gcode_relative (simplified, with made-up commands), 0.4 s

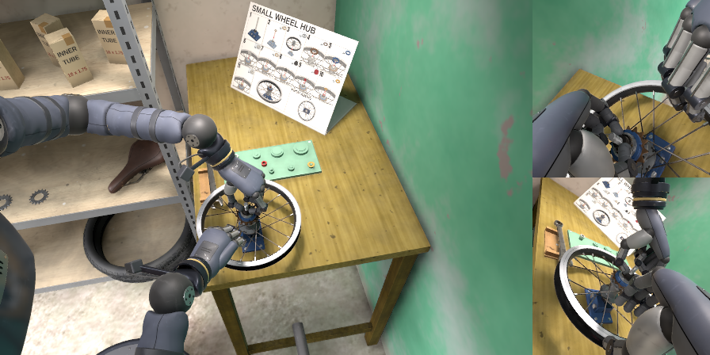R 404 165 115, 18 29 -94, 50 80 34, 40, tips 15 20 124, 21 75 125, 4 74 126, -12 75 122, -27 77 109. L 476 260 111, -6 -12 -99, -85 52 -1, 4, tips 20 -33 106, 18 -59 108, 7 -44 65, -10 -41 58, -22 -41 52. Base. Camera 475 -289 897, 6 63 -77, 98 -17 -6

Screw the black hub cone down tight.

T1 G91 G1 X0.0 Y0.0 Z0.0 A0.0 B0.0 C0.0 S40.3
T2 G91 G1 X-0.7 Y-0.4 Z-0.2 A0.1 B0.1 C-43.3 S0.0
T2 M100 (middle) 0.0 -1.0 -1.5
T2 M100 (ring) -1.0 -0.8 -0.7
T2 M100 (little) -0.3 -1.0 -0.6
